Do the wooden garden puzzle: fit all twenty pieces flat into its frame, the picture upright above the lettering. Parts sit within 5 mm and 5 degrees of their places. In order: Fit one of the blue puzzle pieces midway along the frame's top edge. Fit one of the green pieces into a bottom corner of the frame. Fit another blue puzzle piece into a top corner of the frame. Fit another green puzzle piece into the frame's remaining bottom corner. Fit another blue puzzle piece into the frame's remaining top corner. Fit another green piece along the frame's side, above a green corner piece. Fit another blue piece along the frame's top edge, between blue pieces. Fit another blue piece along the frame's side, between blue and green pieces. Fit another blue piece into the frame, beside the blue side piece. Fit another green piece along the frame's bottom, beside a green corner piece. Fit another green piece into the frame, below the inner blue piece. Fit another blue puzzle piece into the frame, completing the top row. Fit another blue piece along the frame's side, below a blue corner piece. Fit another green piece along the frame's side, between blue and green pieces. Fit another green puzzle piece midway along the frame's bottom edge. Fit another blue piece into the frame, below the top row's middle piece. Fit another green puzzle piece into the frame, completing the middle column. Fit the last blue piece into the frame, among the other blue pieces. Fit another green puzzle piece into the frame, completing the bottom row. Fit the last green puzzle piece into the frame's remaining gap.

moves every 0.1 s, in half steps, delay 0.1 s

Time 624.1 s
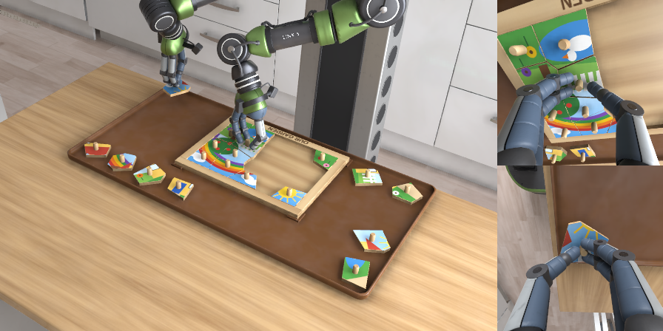C539 R456728628500600500459500409000t500492645i512509647m488509647e522645649 L507737573498600505563505423020t500519645i512482647m488482646e575645582

L503480501
R501498494499500503500 L504462500500498500500
R496494472497496507500 L511452491500494500500
R491492439494494513500 L521454477500488500500
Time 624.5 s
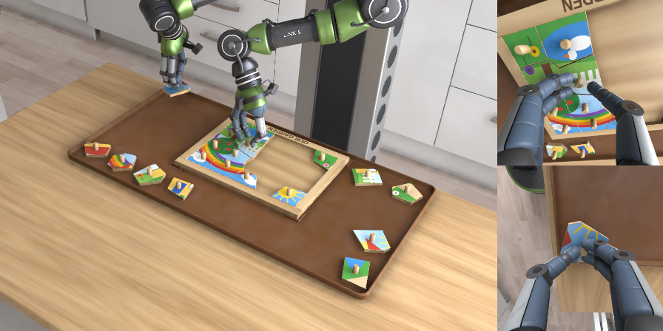C539 R456728627499600500460499409000t500492645i512509647m488509647e522645649 L507732572498600505564505423020t500519645i512482647m488482646e578645582

R492490388489492519500 L542468451500480500500
R503490343482490521500 L564482426499474498500
R539490313478488514500 L584492401499468498500
R578492304479486504500 L597498385498466497500
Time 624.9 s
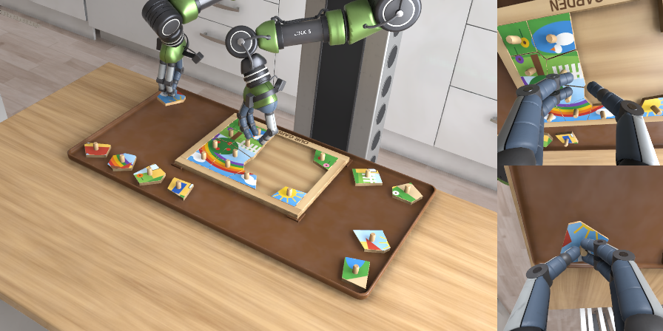C539 R456726606489599493465489407000t500492645i512509647m488509647e516646651 L515728563498600504573505432020t500519645i512482647m488482646e585647580

R613494310481486496500 L606500377498464497500
R632496322485486491500 L610500375498464497500
R640498333490486488500 L611500374496464498500
R638498342492486488500 L611500374496464498500
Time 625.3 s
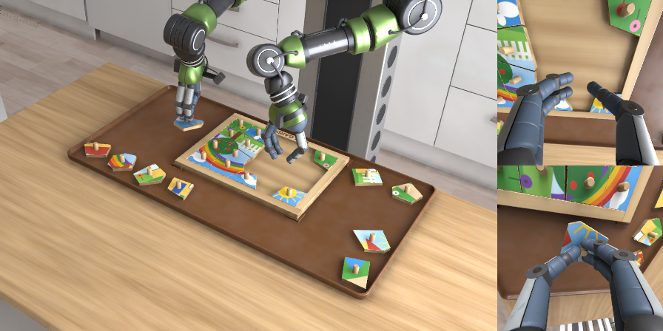C539 R474726578492598484471482406000t500492645i512509647m488509647e506647647 L531728543499600504585503447020t500519645i512482647m488482646e594647580

R634498347494486487500 L611500374496462498500
R632498351495486489500 L610498375496462498500
R627498354496486491500 L608498373496462498500
R624498360497486492500 L608498373496464498500
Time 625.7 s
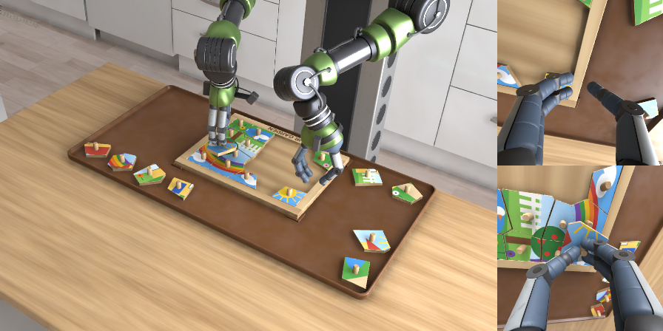C539 R495726554498598482478482404000t500492645i512509647m488509647e502647631 L549728524498600503594502466020t500519645i512482647m488482646e596647581

R618500374501486494500 L610500372496464498500
R613502394507486496500 L608500373495464496500
R596514431515488497500 L599504384495464496500
R577528465521488499500 L587510399495468496500
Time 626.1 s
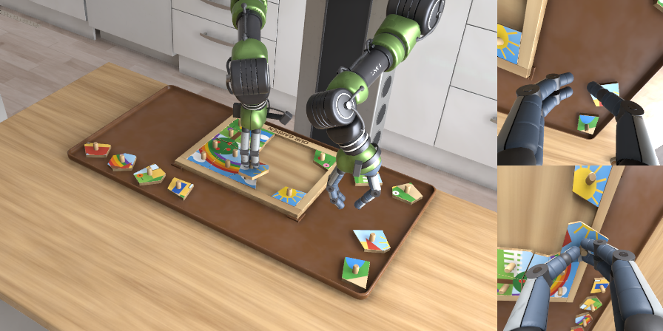C539 R513727536501599485485485402000t500492645i512509647m488509647e504643610 L566729504499600502599501485020t500519645i512482647m488482646e593647576

R549536499522492500500 L562520427496474498500
R530536517519492500500 L541526452496480498500
R513526520 L521522477
R504514514507498500500
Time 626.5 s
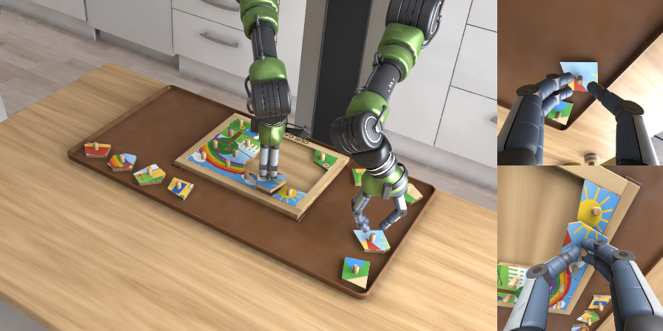C539 R519732537501600496489496401000t500492645i512509647m488509647e507639599 L574732494500600500600500497020t500519645i512482647m488482646e591646568

R500504507
L498498501500498500500
L498498501
hold
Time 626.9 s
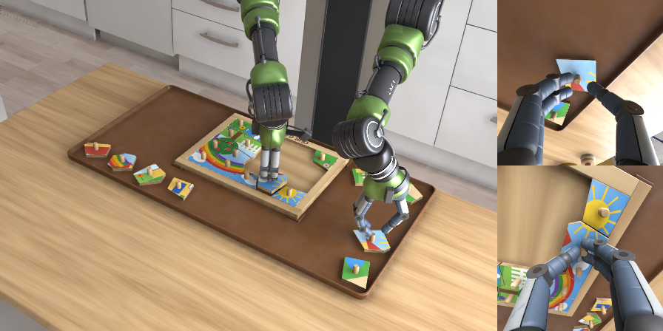C539 R519733537501600497489497401000t500492645i512509647m488509647e508638598 L574733494500600500600500498020t500519645i512482647m488482646e590646568

hold
hold
R498498504
hold
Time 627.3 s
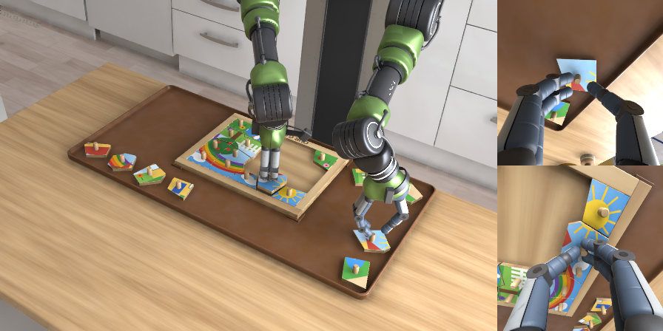C539 R519733537501600497489497401000t500492645i512509647m488509647e507638598 L574733494500600500600500499020t500519645i512482647m488482646e590646567

hold
hold
hold
R499500503 L499512503t500496500i500505500m500504500
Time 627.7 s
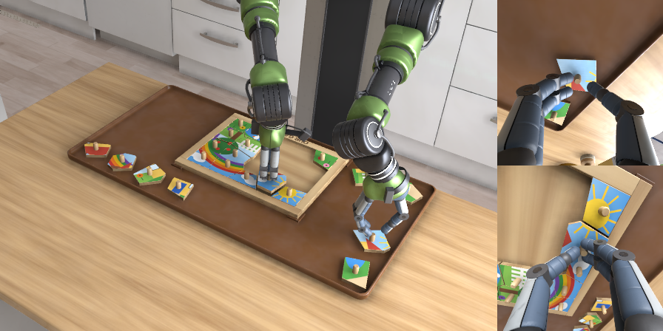C539 R519733537501600497489497401000t500492645i512509647m488509647e507638599 L574733494500600500600500499020t500519645i512482647m488482646e590646567

R499502503498498501500 L499524503
R499504503 L499528503t500496500i500505500m500504500
R499506503 L499524503t500496500i500505500m500504500
R499510503 Lt500496500i500505500m500504500
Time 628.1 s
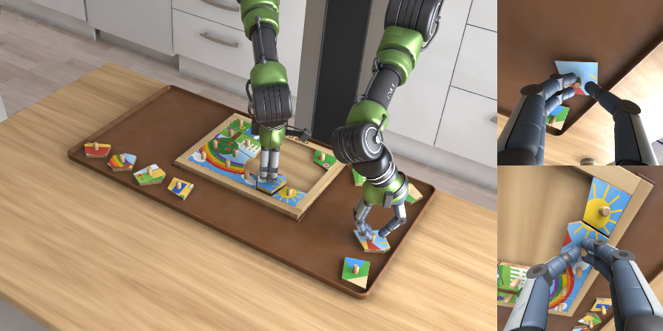C539 R519734538501600497490497401000t500492645i512509647m488509647e508638599 L574737494500600500600500499010t500514645i512487647m488486646e590646566

R499512503 Lt500496500i500505500m500504500
R499512503 Lt500496500i500505500m500504500
R498508501 Lt500496500i500505500m500504500
R497506499 Lt500499500i500501500m500501500
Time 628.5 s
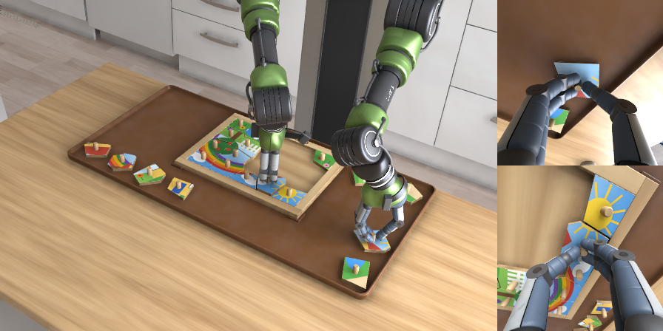C539 R519736538501600497490497401000t500492645i512509647m488509647e508638597 L574738494500600500600500499002t500511646i512492647m488490647e590646566

L501496502t500498499i500502499m500501499
R499500498 L501484502
R499500498 L501466502t500496499i500504499m500503499
L499446503
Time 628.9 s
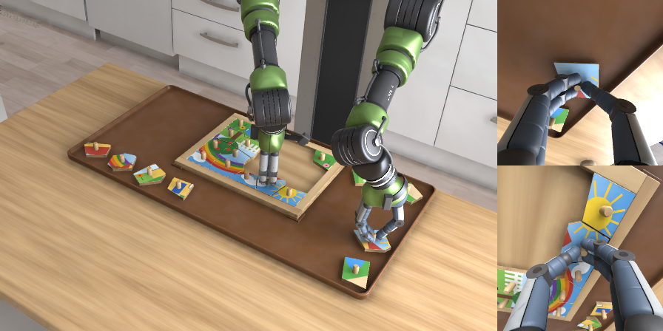C539 R519736537501600496490497401000t500492645i512509647m488509647e508637596 L574736494500600500600500499002t500510645i512493647m488490646e590646566

R498500501 L499436503
L499448503
R499500503 L499468503
hold
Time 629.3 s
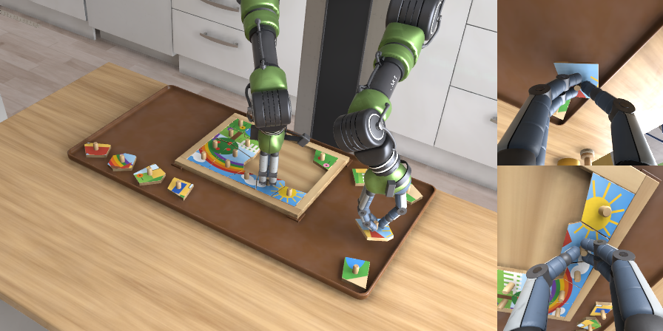C539 R519736537501600496490496401000t500492645i512509647m488509647e508637596 L574728494500600500600500499000t500509646i512494647m488490647e591646569

hold
hold
hold
Rt500500499i500500499m500500499
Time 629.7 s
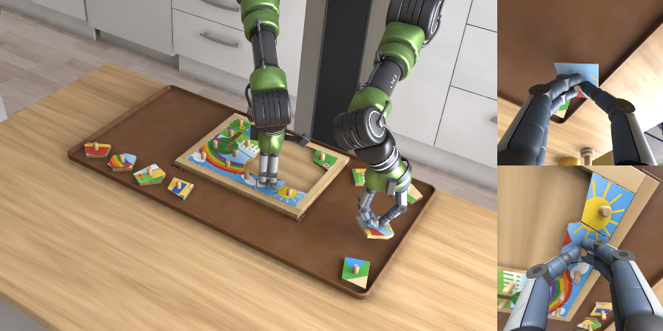C539 R519737537501600496490496401000t500492646i512509647m488509647e508637596 L574727494500600500600500499000t500509646i512494647m488490647e591647569

Rt500494500i500505500m500505500
Rt500490500i500508500m500509500
Rt500490500i500509500m500509500
Ri500506500
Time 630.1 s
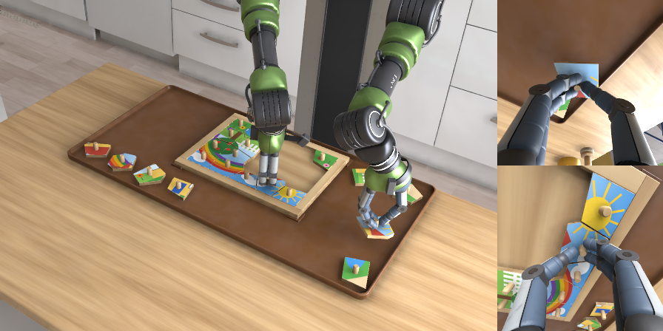C539 R519737537501600496490496401015t500484645i512516647m488516647e508637596 L574727494500600500600500499000t500509646i512494647m488490647e591647569

Ri500503500m500502500
hold
hold
hold
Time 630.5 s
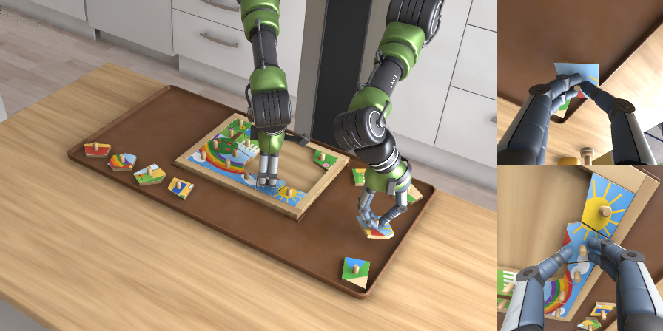C539 R519737537501600496490496401020t500481645i512518647m488518647e508637596 L574727494500600500600500499000t500509646i512494647m488490647e591647569

R499496503 L498498504500504500500
R499480503 L486498519500520500500
R497462502 L472498537499542498500
R486450504497494499500 L457498559499570498500
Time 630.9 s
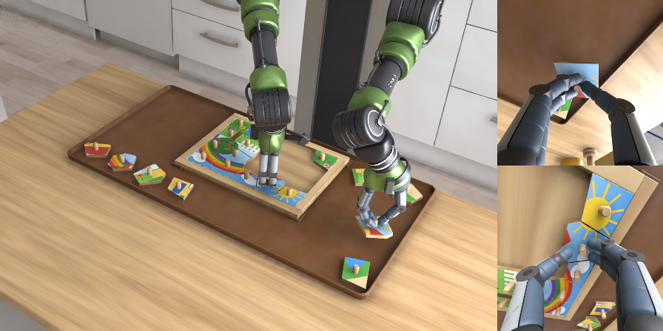C539 R519734537501600496490497401020t500481645i512518647m488518647e507638598 L573727496500600501600500490000t500510646i512494647m488490647e592647572

R471450507496488500500 L445498574499592498500
R437464512491478501500 L437498583502608499500
R403476515488470503500 L433498588502618499500
R364488518487464506500 L432498589503622501500
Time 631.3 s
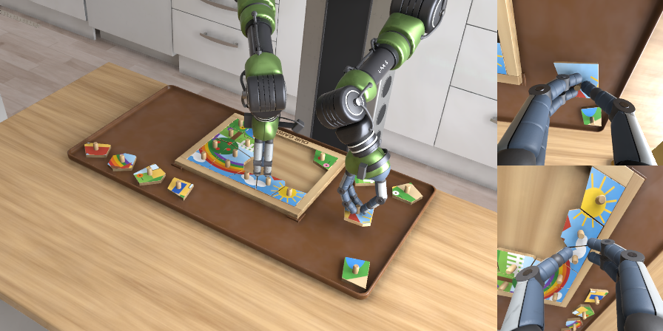C539 R511728538501600493499493400020t500481645i512518647m488518647e505641605 L563727507501600501581499441000t500509646i512494647m488490647e598647583

R335494521491460508500 L432498589503624501500
R317496523495458510500 L431498592503626501500
R310498523500458512500 L431500592503626501500
R308500524505458511500 L431500592504626502500
